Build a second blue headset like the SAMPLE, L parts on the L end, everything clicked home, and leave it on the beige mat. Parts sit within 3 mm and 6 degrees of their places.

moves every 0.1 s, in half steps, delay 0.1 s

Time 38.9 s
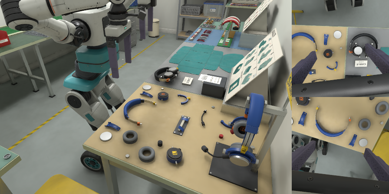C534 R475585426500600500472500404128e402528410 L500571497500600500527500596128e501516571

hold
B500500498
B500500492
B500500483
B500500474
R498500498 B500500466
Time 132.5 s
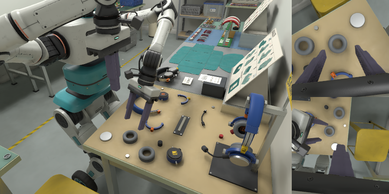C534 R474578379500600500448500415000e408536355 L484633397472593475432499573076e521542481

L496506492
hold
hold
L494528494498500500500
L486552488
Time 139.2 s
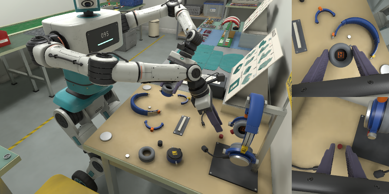C534 R572635394551585485472500404028e466564384 L524624450455583467419477553060e538547542

L510488474506446528500
L510488472508448530500
L512486470508450532500
L512486468506452534500
L512486468506454534500
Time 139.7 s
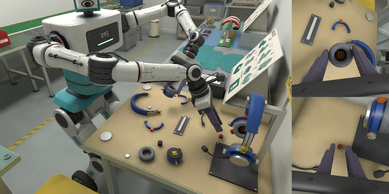C534 R572635394551585485472500404028e466564384 L527621442454573449414450506060e538547544

L512488470506464528500
L510490474504476520500
L506494484502486510500
hold
hold
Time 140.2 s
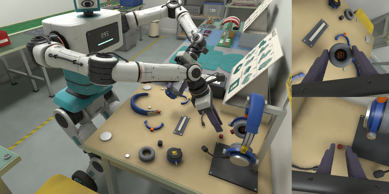C534 R572635394551585485472500404028e466564384 L530618435455566440427434483060e538549543

hold
R516528496500498500500
R528552494
R526552494 L500500500500500502500
R518536496
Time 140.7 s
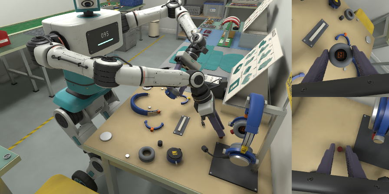C534 R576643393551585486473500404028e469570390 L530618436454566440427434483060e538549543

R510518496
hold
hold
R500500500500500500472
R500500500
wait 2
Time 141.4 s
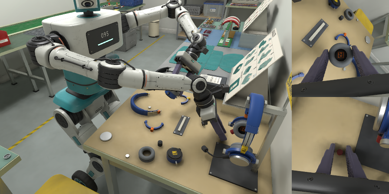C534 R577645392551585486473500404028e470572392 L529618436454566440427434483060e538549543

hold
hold
hold
hold
R488474506504502498500
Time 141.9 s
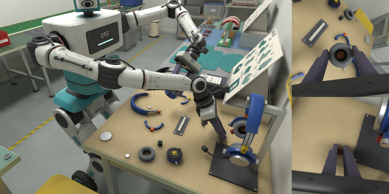C534 R577645392551585486473500404014e470572392 L529618436454566440427434483060e538549543

R474446512508508496500
R448438520520518494500 L500500500
R428444533532528492500
R420450535540534492500
R420454537546538494500e435470435
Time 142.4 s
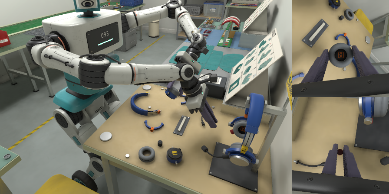C534 R565632398555583492458519411014e461563377 L530618436454566440427434483060e538549543

R422460537548540494500e436482443 Le500496498
R424464537548538496500
R426466535548538498500
R424466537550538500500
R418464541550538500500
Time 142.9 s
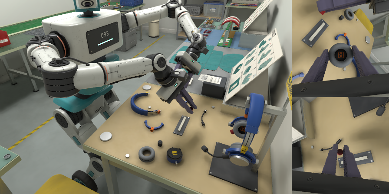C534 R544621408559580507433554449014e444559362 L530618436454566440427434483060e538549543

R414464545548536502500
R416468553540528504500
R424476559530520504500e466500486
R454496552518512502500e496500500
R488512542
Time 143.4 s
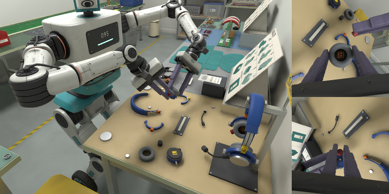C534 R522613421562576519424565490014e429561354 L530618436454566440427434483060e538549543

R502514526
R502506510
hold
hold
R502504502502500500500
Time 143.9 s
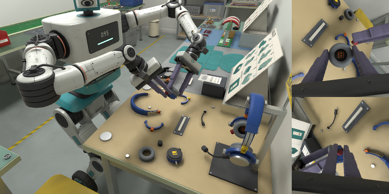C534 R522615426562576520424564491014e432562355 L530618436454566440427434483060e539548543

R504506504
R504506504502502498500
R504506506
R504508508500500500500
R504508508
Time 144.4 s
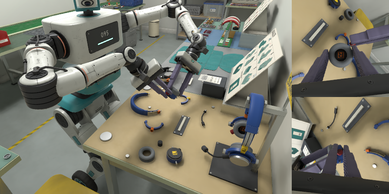C534 R523616427563575521424565493014e432563355 L530618436454566440427434483060e539548543

R504508508500498500500 L496494496498500500500
R502508512502498500500 L492486490494500502500
R502510518504496502500 L488478482492500504500
R502514522 L486474478490500506500
R502516522 L486474478490500508500
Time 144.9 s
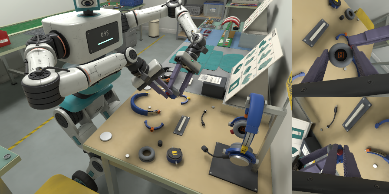C534 R523617428562575521424565493014e433564356 L530618436455567440426435483060e538548543

R502516522 L484474478
hold
hold
R502512516 L488484484492500506500
R502508510500498500500 L492490490494500506500
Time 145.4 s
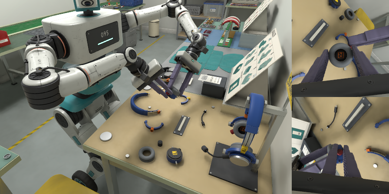C534 R523617428563575521424565493014e433564356 L530618436455567441426435483060e538548543

R502506504 L496496494496500504500
R502504502500498500510 L498500500498500502500
R502502500500500500500 L498500500500500502500
L498500500
hold
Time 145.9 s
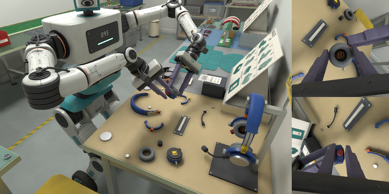C534 R523617428563575521424565493024e433564356 L529618435454566440427434484060e538548543

R496496498500500500540 L500496504498500500500
R478480482500500500540 L506474516484498502500
R458466464498502506540 L510450528466498502500
R450490456498510528536 L508436532452498502500
R452524458498520550500 L506432534442498504500
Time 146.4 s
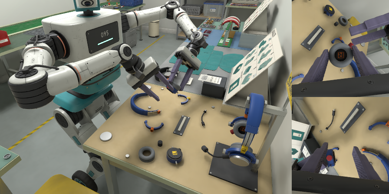C534 R517613423560578519421562494064e428561353 L531611440454554429427432495060e537552552

R462546468496528560500e554470526 L504434532438496503500
R470554478493530562500e574474537 L500434530436492501500
R476560482490530560500 L494434526436490501500e464544556
R480564486488530554500 L488434524438486501500
R486564488490520536500 L478432520440484498500
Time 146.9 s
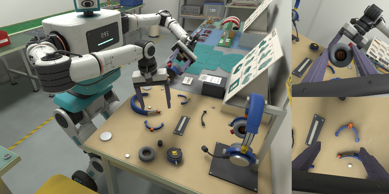C534 R508627415512599505402511517101e442555361 L531592448460504408427438529060e527568574

R490558492494510516500 L470432518442482498500
R494536496496504504500 L466438512454484498500
L470452506468488498500
L482474504484494498500
hold
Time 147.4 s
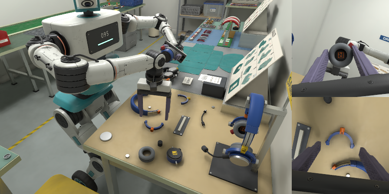C534 R506637414500600500403500524101e450559366 L523577451473466410421454540060e521575581

hold
hold
hold
R502528498
R502554498
R500552500502500502500
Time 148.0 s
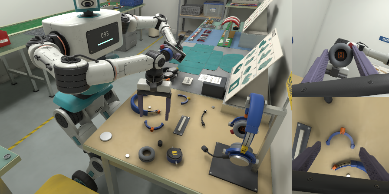C534 R507641414500600500403500524101e450562366 L523577452473466410421455541060e521575581

R500534502
R500516500
R500504500
hold
R500500500500500500460
R500500500500500500460
